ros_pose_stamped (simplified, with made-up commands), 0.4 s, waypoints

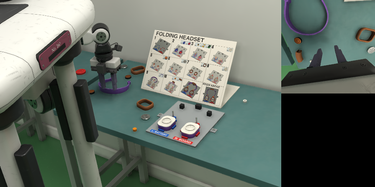R 631 -23 807, -1 0 -100, -14 -99 0, 41. Base. Camera -642 -601 1546, 82 29 -49, 27 -96 -10
pose: {position: {x: 0.6307, y: -0.0230, z: 0.8075}, orientation: {x: 0.997, y: -0.071, z: -0.005, w: 0.001}}
gripper: {position: 0.0406}
base: {forward: 0.0000, left: 0.0000, turn_left: 0.000}

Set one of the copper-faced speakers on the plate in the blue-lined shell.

pose: {position: {x: 0.6820, y: 0.0784, z: 0.7866}, orientation: {x: 0.999, y: -0.045, z: -0.003, w: -0.002}}
gripper: {position: 0.0415}
